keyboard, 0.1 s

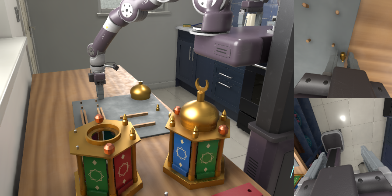R 506 136 1223, 0 100 0, 92 0 39, 94. L -229 439 1073, 0 100 0, -33 0 95, 29. Base. Camera 464, 0 39 92, 100 0 0

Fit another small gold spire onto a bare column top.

L> x29
